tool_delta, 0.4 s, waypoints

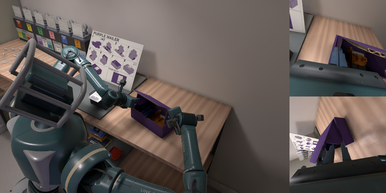R 140 707 733, -12 68 73, 38 71 -60, 22. L -25 749 931, 59 51 62, 75 -6 -66, 2. Base. Camera 1726, 1 61 79, 100 -2 0

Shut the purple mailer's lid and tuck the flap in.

R498489498516478520500 L499500500500499500498 B500500500
